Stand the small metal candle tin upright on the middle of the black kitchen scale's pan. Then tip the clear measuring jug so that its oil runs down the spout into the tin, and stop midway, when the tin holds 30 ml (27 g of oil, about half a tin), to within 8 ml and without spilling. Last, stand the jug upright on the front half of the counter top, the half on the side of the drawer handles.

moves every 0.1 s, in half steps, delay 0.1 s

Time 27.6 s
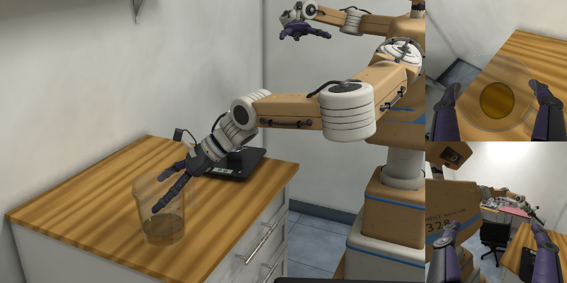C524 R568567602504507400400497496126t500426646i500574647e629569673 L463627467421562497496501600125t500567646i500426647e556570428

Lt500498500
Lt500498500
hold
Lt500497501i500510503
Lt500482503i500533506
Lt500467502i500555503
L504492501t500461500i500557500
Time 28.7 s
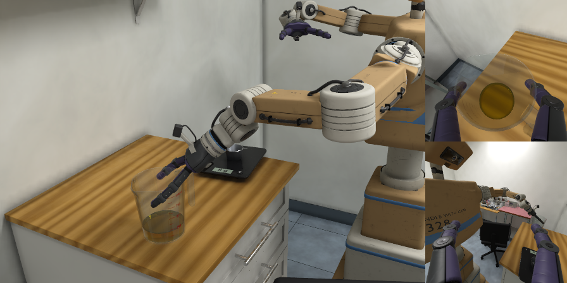C524 R568567602504507400400497496126t500426646i500574647e629569673 L463624466421562497496501600110t500562647i500436649e556569428

L517438527503498497500
L527448549505498497500
L537462571505498497500
L547476587507498494500
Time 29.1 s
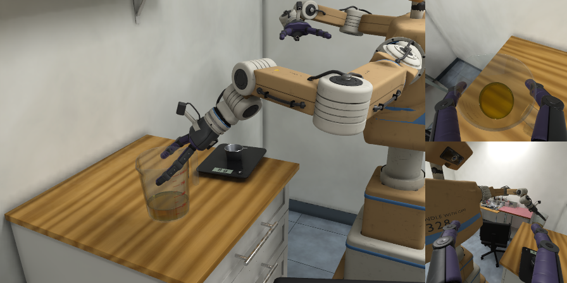C524 R568567602504507400400497496126t500426646i500574647e629569673 L467613474422563498495497600110t500562647i500436649e554566430

L550484597508498492500
L553488600510496491500e439442574
L556490603510496491500e444424585
L555488601508498492500e453410599
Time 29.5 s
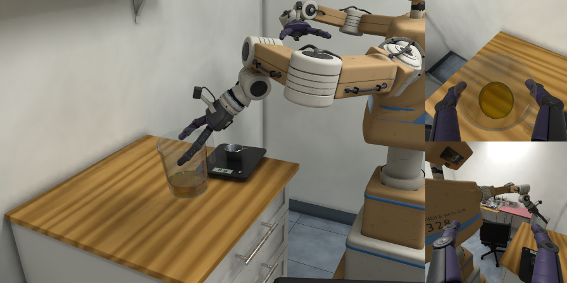C524 R568567602504507400400497496126t500426646i500574647e629569673 L477611494425567501493491599110t500562647i500436649e543557441

L555490599508498492500e467404610
L554490597508498492500e481406617
L555488599510498491500e492418620
L555488601510498491500e499438616
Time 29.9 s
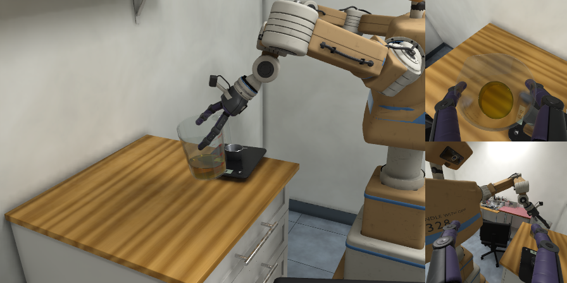C524 R568567602504507400400497496126t500426646i500574647e629569673 L487610514429570504491485599110t500562647i500436649e536538462

L555490601510498491500e509446615
L555490601510498491500e514458610
L555488599510498491500e516472599
L554490597510498491500e517486589
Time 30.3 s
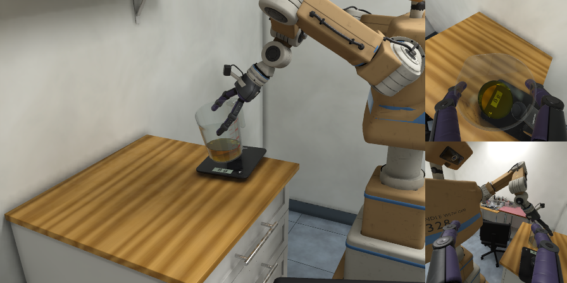C524 R568567603504507400400497496126t500426646i500574647e629569673 L498608536433574508488479597110t500562647i500436649e537526487

L554490597510498491500e527482588
L554490597510498491500e537480585
L554490595511500493500e537488577
L554490597511500493500i500553498e531500572
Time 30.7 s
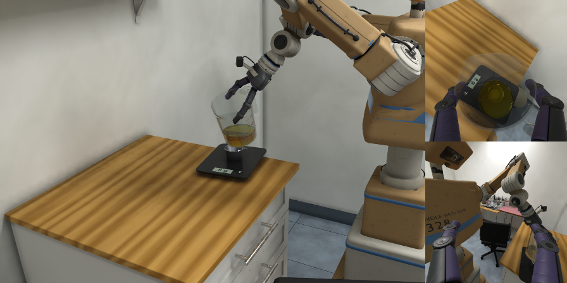C524 R568567603504507400400497496126t500426646i500574647e629569673 L509607557437577511485474595110t500562647i500436649e543521506

L552490596510498491500e528508567
L545494585512498491500e520512555
L536500567516500490500e506514531
L523506540519500487500e486516504
